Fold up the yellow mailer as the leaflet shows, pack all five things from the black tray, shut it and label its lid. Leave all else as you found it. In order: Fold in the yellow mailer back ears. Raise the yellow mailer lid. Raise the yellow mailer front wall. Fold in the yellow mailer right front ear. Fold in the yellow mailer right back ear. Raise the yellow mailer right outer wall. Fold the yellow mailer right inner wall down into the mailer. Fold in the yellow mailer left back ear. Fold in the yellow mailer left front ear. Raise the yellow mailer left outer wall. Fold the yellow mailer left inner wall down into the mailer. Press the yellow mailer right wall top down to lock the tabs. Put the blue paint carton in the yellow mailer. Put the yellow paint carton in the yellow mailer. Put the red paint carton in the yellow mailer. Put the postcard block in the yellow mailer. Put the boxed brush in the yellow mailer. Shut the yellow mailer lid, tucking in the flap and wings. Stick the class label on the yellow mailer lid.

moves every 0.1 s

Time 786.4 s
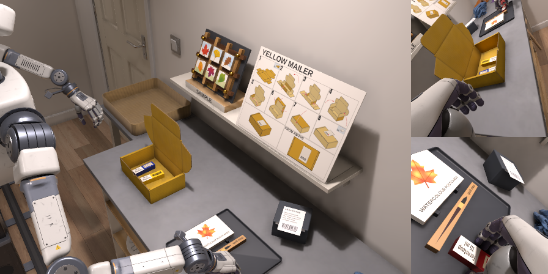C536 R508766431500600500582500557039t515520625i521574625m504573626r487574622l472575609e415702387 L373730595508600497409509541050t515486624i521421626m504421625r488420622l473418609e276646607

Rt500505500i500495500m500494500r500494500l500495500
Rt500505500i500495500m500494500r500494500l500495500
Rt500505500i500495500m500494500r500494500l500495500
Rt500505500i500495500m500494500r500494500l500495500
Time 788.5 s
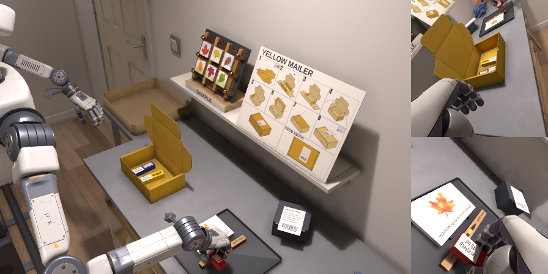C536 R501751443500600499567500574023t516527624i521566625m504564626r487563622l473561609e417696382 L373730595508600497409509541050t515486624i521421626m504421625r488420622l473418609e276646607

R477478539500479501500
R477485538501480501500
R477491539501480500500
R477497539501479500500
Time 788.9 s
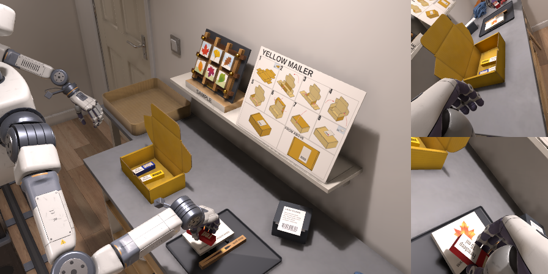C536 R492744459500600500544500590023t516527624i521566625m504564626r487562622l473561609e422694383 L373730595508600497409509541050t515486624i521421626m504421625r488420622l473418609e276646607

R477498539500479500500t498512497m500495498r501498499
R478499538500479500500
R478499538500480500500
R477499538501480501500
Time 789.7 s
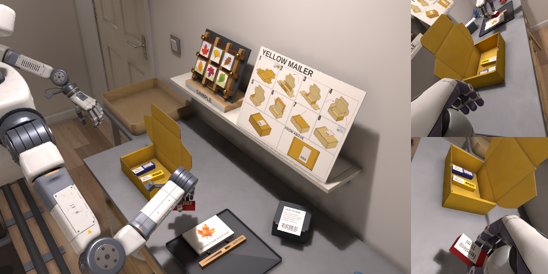C536 R474743490500600499488501599023t515527624i521566625m504564625r488563622l473561609e435700399 L373730595508600497409509541050t515486624i521421626m504421625r488420622l473418609e276646607

R478498538501480501500
R478499538500480500500
R477499538500480500500
R477499539500480500500
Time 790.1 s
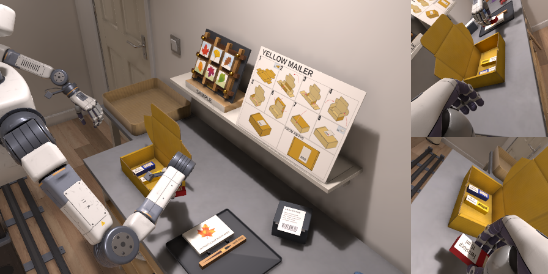C536 R465743505500600499461501592023t515527624i521566625m504564625r488563622l473561609e440705413 L373730595508600497409509541050t515486624i521421626m504421625r488420622l473418609e276646607

R477499540500481500500
R477500543500485500500
R476500546500490500500
R475502550
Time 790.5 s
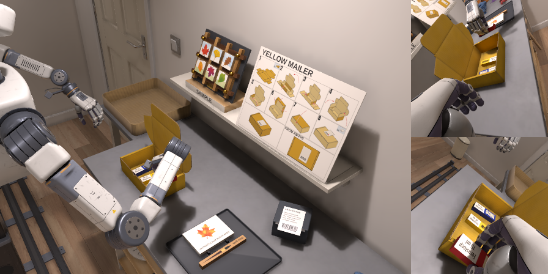C536 R456743522500600499442501582023t515527624i521566625m504564625r488563622l473561609e444708430 L373730595508600497409509541050t515486624i521421626m504421625r488420622l473418609e276646607

R477507549
R484520540
R491532527501500500500
R497540514
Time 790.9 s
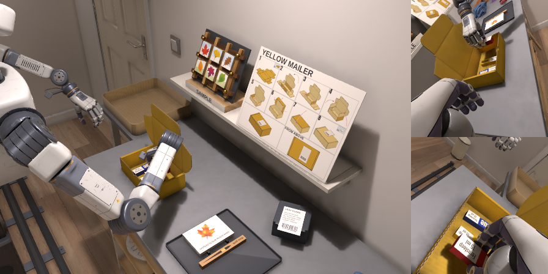C536 R449750538500600499441501581023t515527624i521566625m504564625r488563622l473561609e442712444 L373730596508600497409509541050t515486624i521421626m504421625r488420622l473418609e276646607

R499542505
R501538500
R499530499500500500500
R500517500
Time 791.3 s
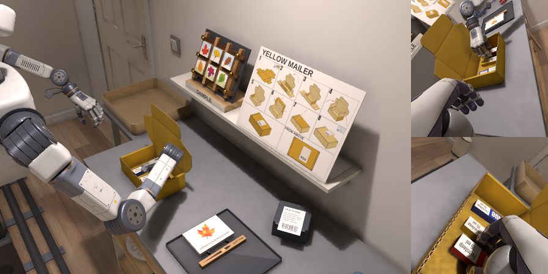C536 R449765539500600500441500581023t515527624i521566625m504564625r488563622l473561609e438715446 L373730595508600497409509541050t515486624i521421626m504421625r488420622l473418609e276646607

hold
hold
hold
Rt499506499i500497499m501497499r500499500
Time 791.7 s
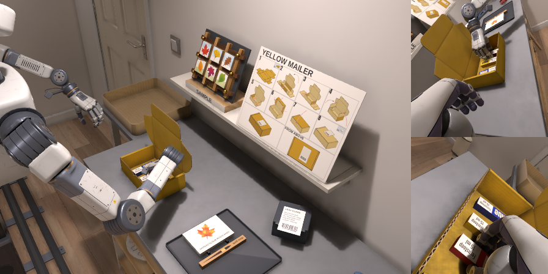C536 R449766539500600500441500581023t515527624i521566625m504564625r488563622l473561609e438715446 L373730595508600497409509541050t515486624i521421626m504421625r488420622l473418609e276646607

Rt500499500i500499500m500499500r500499500
Rt500498500i500502500m500502500r500502500l500502500
Rt500497500i500505500m499505500r500505500l500505500
Rt500491500i500512500m500509500r500513500l500514500
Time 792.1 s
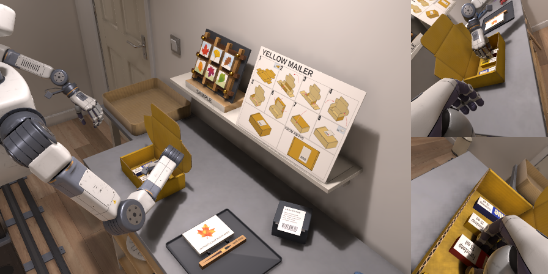C536 R449766539500600500441500581028t516524625i521568625m504566625r488565622l473563609e438715446 L373730595508600497409509541050t515486624i521421626m504421625r488420622l473418609e276646607

Ri500510500m500512500r500513500l500513501
Rt500494500i500506500l500512500
hold
hold
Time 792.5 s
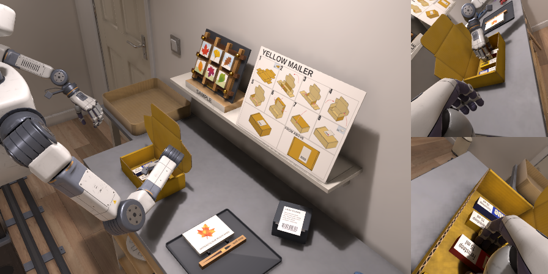C536 R449766539500600500441500581046t515516625i521577625m504577625r488577622l473578609e438715446 L373730595508600497409509541050t515486624i521421626m504421625r488420622l473418609e276646607

hold
R499492500t500501500l500501500
R499479500
R499465498
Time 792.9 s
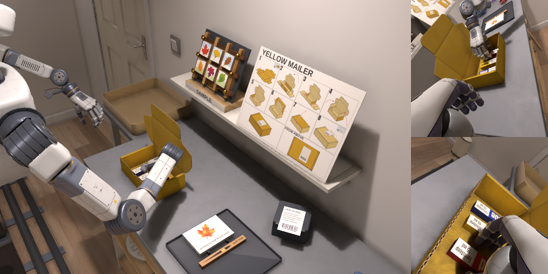C536 R449761539500600500441500581046t515516625i521577625m504578625r488578622l473580609e438714446 L373730595508600497409509541050t515486624i521421626m504421625r488420622l473418609e276646607

R498457496
R500457488
R505464477e507494480
R511476464
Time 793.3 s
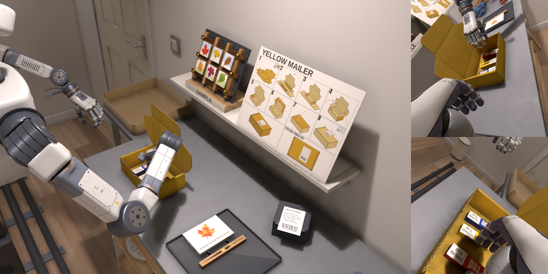C536 R450746533501600500441500581046t515517625i521577625m504578625r488578622l473580609e442711441 L373730596509600497409509541050t515486624i521421626m504421625r488420622l473418609e276646607

R516485454
R515491460
R509496478
hold
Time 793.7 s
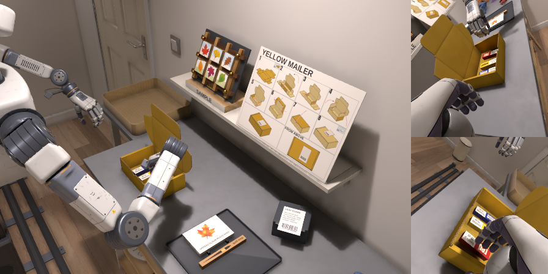C536 R454742520500600500441500581046t515517625i521577625m504578625r488578622l473580609e443709428 L373729595509600497409509541050t515486624i521421626m504421625r488420622l473418609e276647607

R500501501
hold
hold
hold
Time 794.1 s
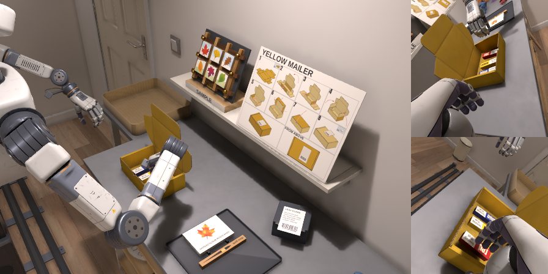C536 R454743520500600500441500581046t515517625i521577625m504578625r488578622l473580609e443709429 L373730595509600497409509541050t515486624i521421626m504421625r488420622l473418609e276647607

hold
R500500500
hold
hold
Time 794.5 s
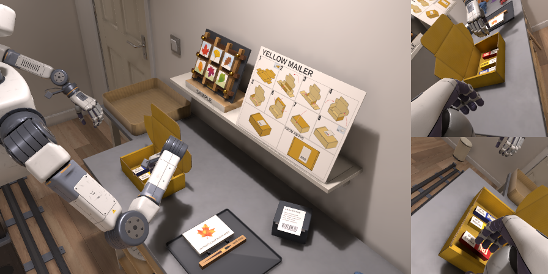C536 R454743520500600500441500581046t515517625i521577625m504578625r488578622l473580609e443709428 L373730595509600497409509541050t515486624i521421626m504421625r488420622l473418609e276647607

hold
Ri500501500
Rt499494501i500509500m500503500r500501500
Rt498477499i500524497m500516499r500510500l499504499
Rt499461492i500542488m500535493r500525497l499515496
Rt500459485i500540484m500542487r500537491l498528489
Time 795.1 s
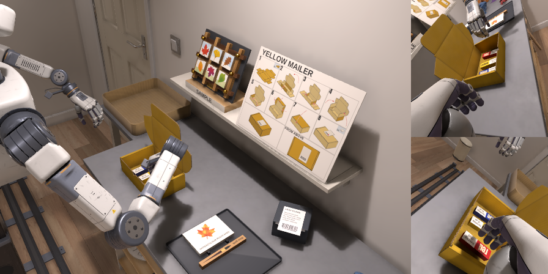C536 R454743520500600500441500581088t514495624i521602622m503595624r488589622l472585608e443709428 L373730595508600497409509541050t515486624i521421626m504421625r488420622l473418609e276647607

Rt499471485i500525487m501535484r500541483l497537479
Rt499485489i500513492r500529486l499526483
Rt501494494i500505496m500508494
Rt502497496r500505497l500506493
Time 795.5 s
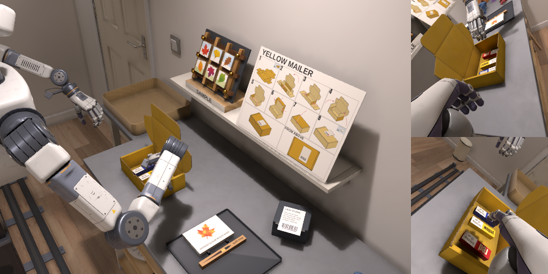C536 R454743520500600500441500581096t514465608i521629608m504629608r487630606l470621589e443709428 L373730595508600497409509541050t515486624i521421626m504421625r488420622l473418609e276647607

R503501497t502502502i500492506m500495505r500493506l502494505
R515503484t500512510i500488510m500489510r500487510l502489510
R528505470t500512509i500488509m500489509r500486510l502490509
R536506462501500501500t500511507i500488509m500488509r500488508l500496504
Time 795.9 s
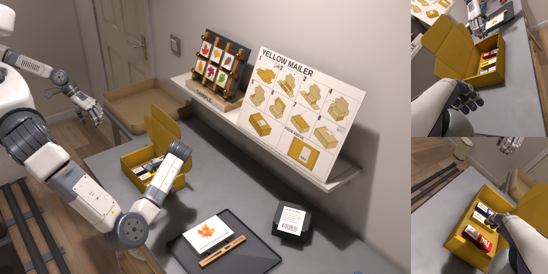C536 R459744515500600500441501581096t515473615i521619616m504621617r487619614l472613596e444707424 L373730596509600497409509541050t515486624i521421626m504421625r488420622l473418609e276647607

R538506460i500495504m500494504r500495504l500496503
R538507460i500494503m500495503r500496502
R538506460500500500500t500503502i500497501m500496502r500498501
R538506460i500498501m500499500
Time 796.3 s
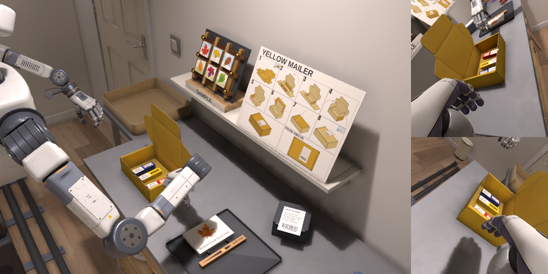C536 R474746499499600501441499581096t515480619i521611621m504613622r488612618l472609599e445702416 L373730595509600497409509541050t515486624i521421626m504421625r488420622l473418609e276647607

R538506460501500501500t500498498i500497501m500497501
R538507460t500495497i501500500m500499500
R538506460t500502501i501500500m500501500
R537506461t500508504i500499501m500501500
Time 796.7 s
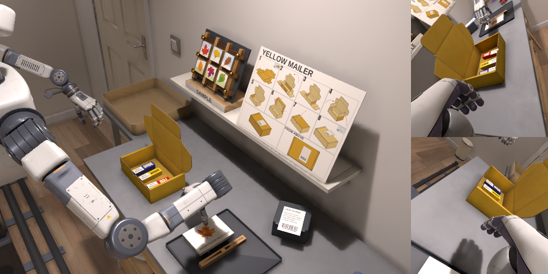C536 R489749483498600502441497581096t515478618i521610622m504611622r488612619l472609599e447698412 L373730595509600497409509541050t515486624i521421626m504421625r488420622l473418609e276647607

R535505463500500500500t500512504i499496501m500499500
R523504476t500512504i499495502m500497501
Rt500497499i500503499m500500501
hold
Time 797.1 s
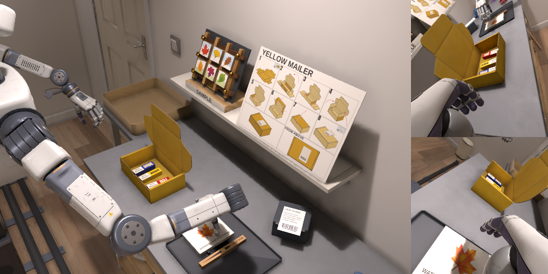C536 R499750473498600503441496581096t515490623i521607623m504610623r488612619l472609599e449695412 L373730595508600497409509541050t515486624i521421626m504421625r488420622l473418609e276647607

Rm500501500
Ri500501499
hold
R500503500
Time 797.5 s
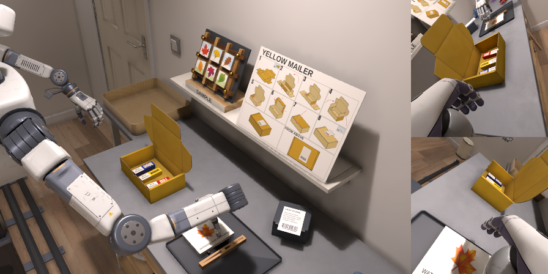C536 R499750473498600502441497581096t515483620i521611621m504611623r488612619l472609599e449695412 L373730595509600497409509541050t515486624i521421626m504421625r488420622l473418609e276647607

R500517501500499500500
R499531502
R498535502
R499527502
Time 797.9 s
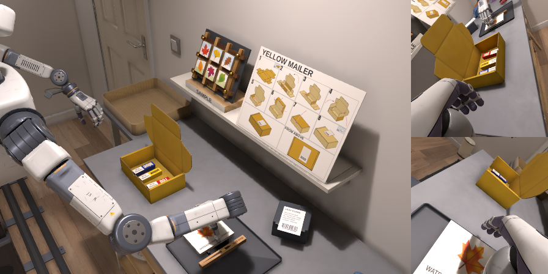C536 R498760473498600502441497580096t515483620i521611621m504611623r488612619l472609599e449698416 L373730595508600497409509541050t515486624i521421626m504421625r488420622l473418609e276647607

R498516502
R497507504
R498505502
R500506500
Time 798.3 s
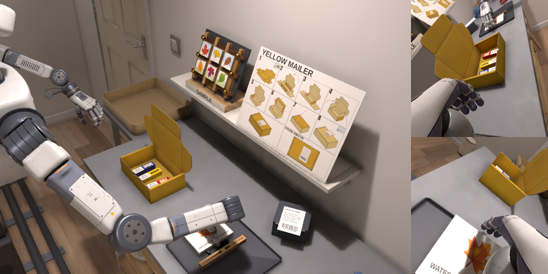C536 R498764474498600502441497580096t515482620i521611621m504611623r488612619l472609599e448700417 L373730595509600497409509541050t515486624i521421626m504421625r488420622l473418609e276647607

R501505499
hold
hold
R500500500
hold
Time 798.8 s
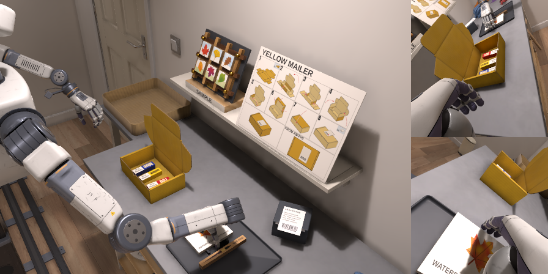C536 R498766474498600502441497580096t515482620i521611621m504611623r488612619l472609599e448700418 L373730595509600497409509541050t515486624i521421626m504421625r488420622l473418609e276647607

Rt500505503i500496503m500495503r500495503l500495504
hold
Ri500494503m500494502r500494502
Rt500499499i500499500m500498500r500494500l500496502
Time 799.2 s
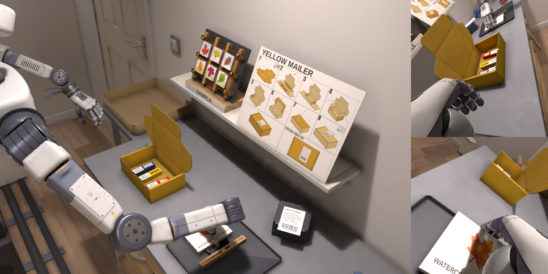C536 R498765474498600502441497580096t515485622i521608623m504607625r488606622l472604603e448700418 L373730595509600497409509541050t515486624i521421626m504421625r488420622l473418609e276647607

Rt500508502i500496501m500498500r500495500l500497502
Rt500510503i500496501
Rt500511504m500498501r500499500
Rt500511503i500497501
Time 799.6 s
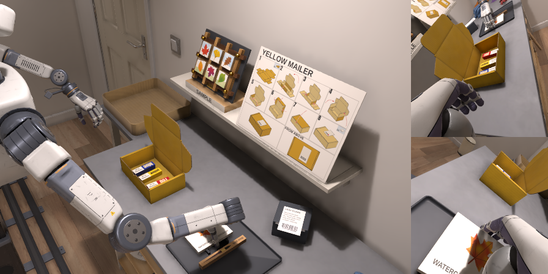C536 R498765474498600503441497580096t515484622i521607624m504606626r488604621l472601604e448700418 L373730595509600497409509541050t515486624i521421626m504421625r488420622l473418609e276647607

Rt500512503
Rt500512504i500498501m500499500
hold
R500500500
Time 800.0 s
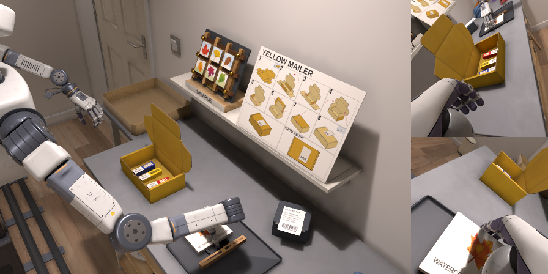C536 R498765474498600502441497580096t515486622i521608623m504606625r488605621l472601604e448700418 L373730595509600497409509541050t515486624i521421626m504421625r488420622l473418609e276647607

R499490500500501500500
R498478502500503500500t500509503i500495502r500496501
R495471505500507500500
R490471509500512500500t500510502i500494502m500495500l500498501
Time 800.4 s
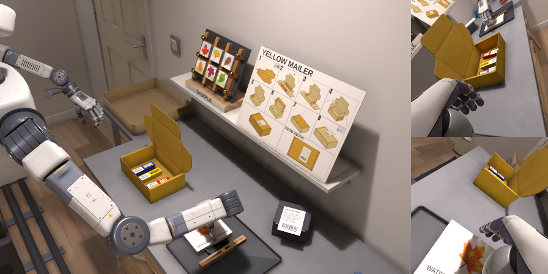C536 R497757475498600502446497584095t515494625i521604625m504605626r488602622l472601604e447699414 L373730595508600497409509541050t515486624i521421626m504421625r488420622l473418609e276647607

R487472512501517500500t500508502i500494502m500495500r500498500l500497501
R486474514501519500500t500500499i500497500m500497500r500495500l500497501
R491483510500513500500t500499499i500498500m500496500r500495500l500502499
Ri500500499m500496500r500495500l500505498
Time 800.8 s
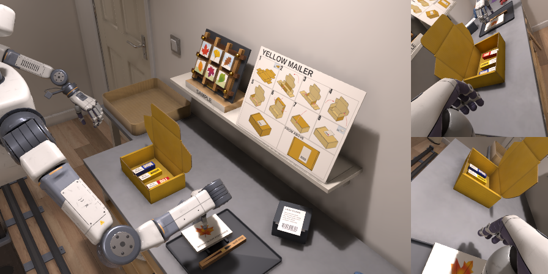C536 R492748480499600502464498593084t516498625i521596627m504599626r488597622l472600605e443698406 L373730595509600497409509541050t515486624i521421626m504421625r488420622l473418609e276647607

R500500501t499501499m500496500r500495500
Rt499503499i500504498m500496499r500495500l500501500
R500500500500500500500m500495500r500495500l500497502
Rt500505500i500509498m500495500r500495500
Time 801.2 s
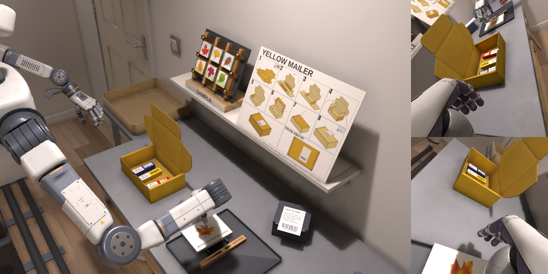C536 R492749480499600502464498593078t515501624i520595627m504593625r488590621l472601604e443698406 L373730595508600497409509541050t515486624i521421626m504421625r488420622l473418609e276647607

Rt500506500m500495500r500495500
Rt500506500m500495500r500495500l501496502
Rt500505500m500495500r500495500l500495502
Rt500505500m500495500r500495500
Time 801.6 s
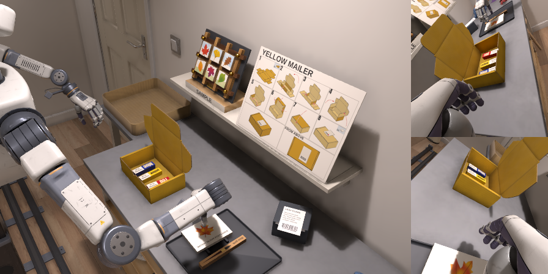C536 R493749480499600502464498593072t515507624i521602626m504587625r488584621l472594607e443698406 L373730595508600497409509541050t515486624i521421626m504421625r488420622l473418609e276647607

Rt500505500m500495500r500495500l500497501
Rt500504500m500495500r500495500l500492502
Rt500504500m500495500r500495500l500490502
Rt500504500m500495500r500495500
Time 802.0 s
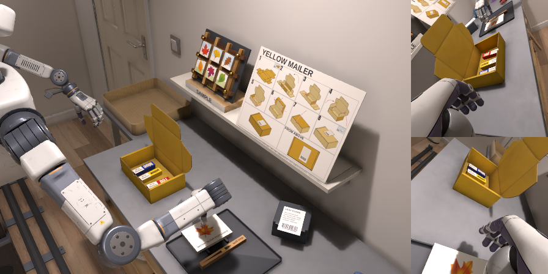C536 R492749480499600502464498593064t515513624i521602626m504581625r488578622l472585609e443698406 L373730595509600497409509541050t515486624i521421626m504421625r488420622l473418609e276647607

Rm500495500r500495500l500495500
R503501497500497500500t500480500i500498500m500520500r500520501l501513497
R507502493500491500500t500470497i501511495m500530498r500529499l501520493
R511503489501486501500t501475496m500526498l500522490
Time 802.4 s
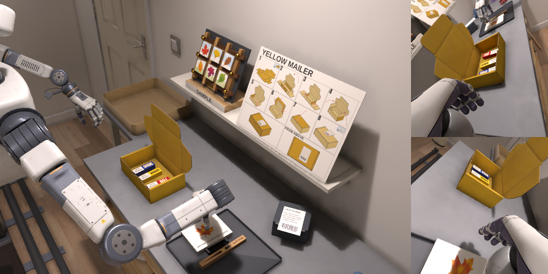C536 R494749478499600503457497590096t515492624i521603625m504602625r488599622l473598605e444697407 L373730595509600497409509541050t515486624i521421626m504421625r488420622l473418609e276647607

R513503488501483501500t500486496m500515497r500517496l499513493
R511503490500487500500r500510497
R506501495500493500500l499506496
Rl500502499
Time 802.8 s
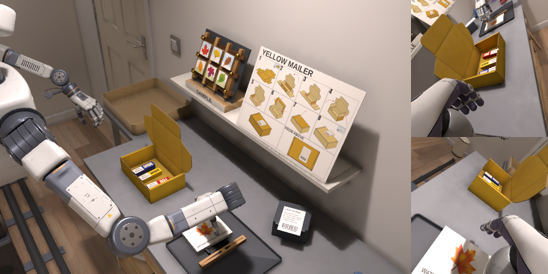C536 R498750475498600503444496583096t515484621i521609623m504611623r488611619l472609599e448696411 L373730595508600497409509541050t515486624i521421626m504421625r488420622l473418609e276647607

R499500500r500501500
hold
hold
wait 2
R500500501
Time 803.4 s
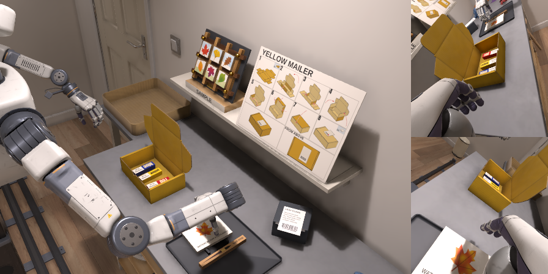C536 R497750475498600503444496583096t515483621i521609623m504611623r488612619l472608600e448696412 L373730595508600497409509541050t515486624i521421626m504421625r488420622l473418609e276647607

hold
hold
hold
R500518500
R500535499
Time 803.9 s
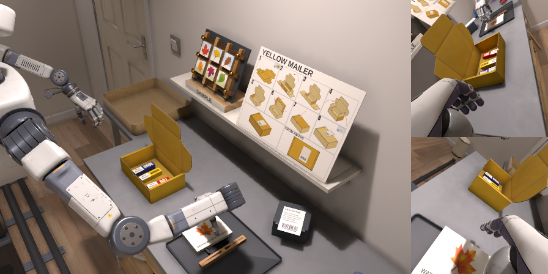C536 R498752475498600503444496583096t515483621i521609623m504611623r488612619l472608600e448697412 L373730595509600497409509541050t515486624i521421626m504421625r488420622l473418609e276647607

R499541499
R500533500
R500520500
hold
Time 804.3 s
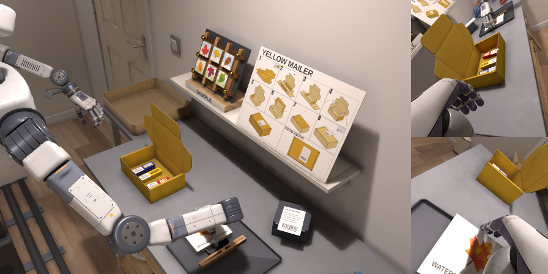C536 R497765475497600503444496583096t515483621i521609623m504611623r488612619l472608600e447701417 L373730595508600497409509541050t515486624i521421626m504421625r488420622l473418609e276647607

hold
hold
hold
Rt500504502i500493502m500495502r500496503l500493504
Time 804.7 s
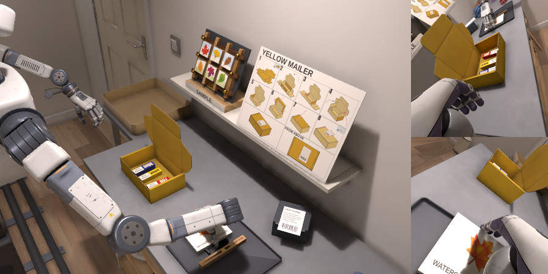C536 R497765475498600503444496583096t515483621i521608623m504611623r488612619l472608600e447701417 L373730595509600497409509541050t515486624i521421626m504421625r488420622l473418609e276647607

Rt500505503
Rt500504502i500499501m500495502r500495502
Rt501502501m500496501r500493501l500495503
Rm500496501l500494503
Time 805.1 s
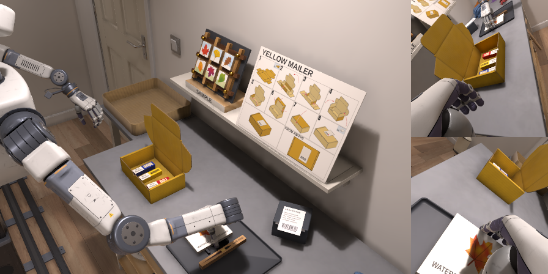C536 R497765475498600503444496583096t514481621i521605624m504605625r488604622l473597606e447701417 L373730595509600497409509541050t515486624i521421626m504421625r488420622l473418609e276647607

Rm500494500r500495500
Rr500495500
Rm500495500l500496501
Rt500512504i500497501m500499500r500499500l499505498
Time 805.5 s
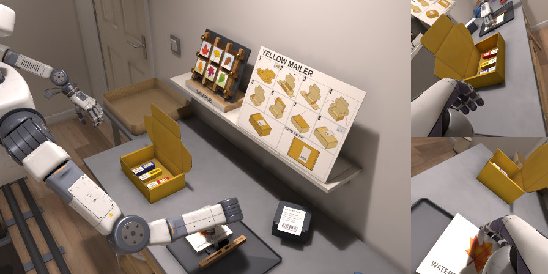C536 R497765475498600503444496583096t516481620i521605625m504601625r488600621l473591608e447701417 L373730595509600497409509541050t515486624i521421626m504421625r488420622l473418609e276647607

Rt499521506i500492502m500498500r500499500
Rt499530507i500488503m500495501r500497501
Rt499530506i500487503m500493501r500496501
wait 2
R500490501
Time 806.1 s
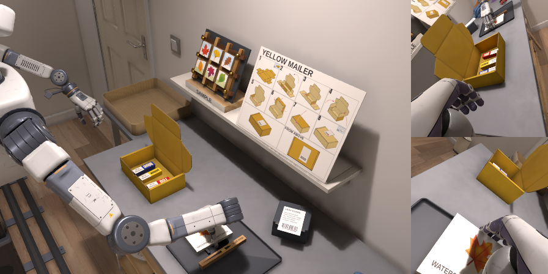C536 R497765475498600503444496583096t515484622i521604625m504601625r488601622l472598606e447701417 L373730595509600497409509541050t515486624i521421626m504421625r488420622l473418609e276647607

R498477502500502500500
R495469506500508499500
R489469510500514500500
R486470513500518500500t500527505i499491502m500492500
